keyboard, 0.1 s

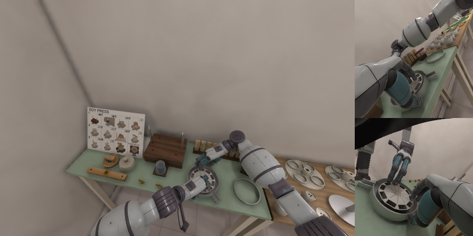R 162 701 422, -39 91 -11, -88 -41 -24, 48, tips 18 22 153, 33 90 155, 9 90 154. L 120 701 286, 31 91 25, -72 40 -57, 48, tips 23 -22 154, 34 -90 154, 9 -91 155. Base. Head 6 38. Camera 743, 0 62 79, 100 0 0

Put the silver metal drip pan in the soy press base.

R> x14 L> x13
